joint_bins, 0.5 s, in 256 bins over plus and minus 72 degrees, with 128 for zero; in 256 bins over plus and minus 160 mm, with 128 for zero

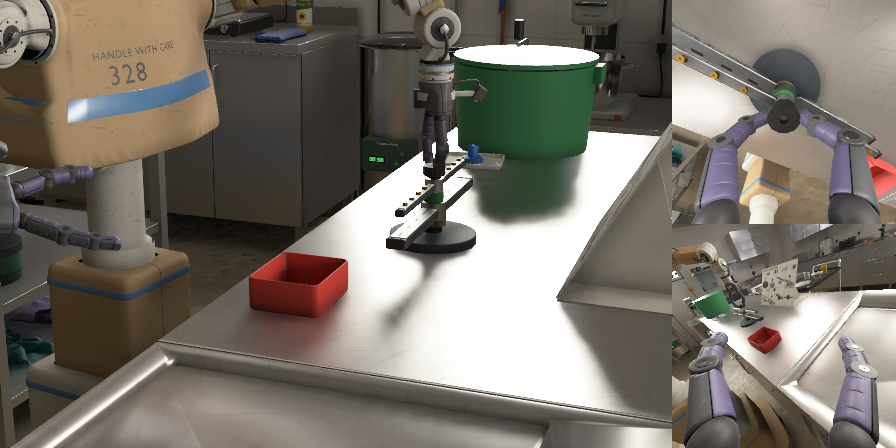R joints -5 69 25 70 -81 54 128, 371 -463 223, 56 82 -14, 75 -57 -34, 126, tips 0 -74 146, 0 74 147. L joints 109 18 -121 68 -73 26 -91, 487 253 132, 0 0 -100, 64 -77 0, 30, tips 0 23 145, 0 -23 146. Torso joints 578. Base. Camera 1250 -1435 585, -47 83 -29, 87 49 0

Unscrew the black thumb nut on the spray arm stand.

128 128 129 128 128 128 128 255 128 128 128 128 128 128 127 129 130 129 127 126 231 30 128 128 128 128 128 128 128 128 128 128
